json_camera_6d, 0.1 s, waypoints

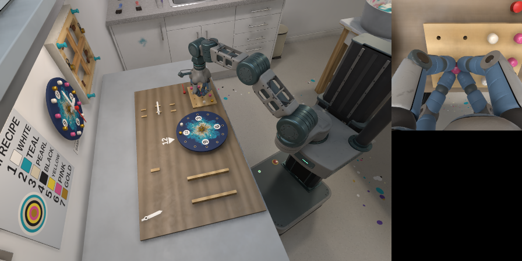R 28 -208 1152, 6 63 78, 55 -67 50, 11, tips 0 -16 157, 14 0 157, 0 14 157, -16 0 157. Base. Camera 839, -6 -63 -77
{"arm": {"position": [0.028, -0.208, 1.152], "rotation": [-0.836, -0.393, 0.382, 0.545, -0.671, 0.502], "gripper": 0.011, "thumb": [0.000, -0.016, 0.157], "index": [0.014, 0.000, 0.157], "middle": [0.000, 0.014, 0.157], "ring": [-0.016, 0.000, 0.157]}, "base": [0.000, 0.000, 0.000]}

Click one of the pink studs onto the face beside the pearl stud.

{"arm": {"position": [-0.011, -0.150, 1.088], "rotation": [-0.834, -0.393, 0.387, 0.547, -0.675, 0.495], "gripper": 0.000, "thumb": [0.000, -0.012, 0.155], "index": [0.008, 0.000, 0.154], "middle": [0.000, 0.008, 0.154], "ring": [-0.010, 0.000, 0.154]}, "base": [0.000, 0.000, 0.000]}
